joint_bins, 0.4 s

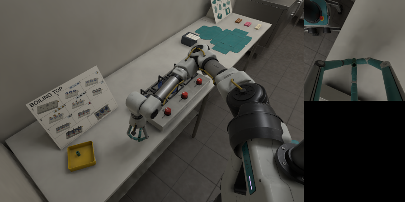R joints 56 72 -85 129 64 -76 91, 404 -313 55, 1 0 -100, 86 -52 1, 11, tips 0 -13 198, 10 6 199, -10 5 199. Torso joints 496. Base. Camera 248 214 946, 11 -67 -73, -98 -18 1

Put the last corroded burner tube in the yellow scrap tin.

146 85 137 88 144 108 125 0 128 128 128 128 128 128 128 128 128 128 128 128 128
